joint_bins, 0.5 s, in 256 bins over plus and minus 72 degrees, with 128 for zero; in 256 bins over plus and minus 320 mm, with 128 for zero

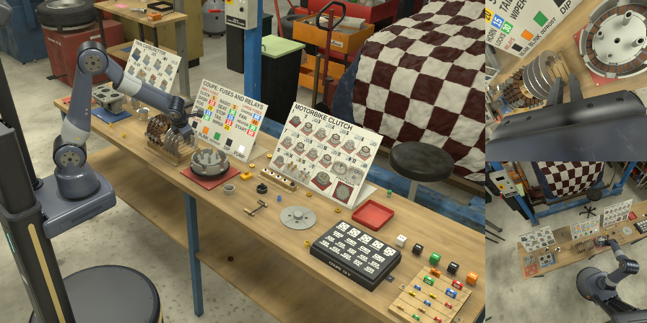R joints 28 27 98 38 46 -38, 505 -124 151, 43 28 -86, -18 -91 -38, 15. Torso joints 528. Base. Camera -509 -1438 1099, 60 59 -55, 70 -72 0

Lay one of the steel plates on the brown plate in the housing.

103 127 116 79 138 167 34 128 128 128 128
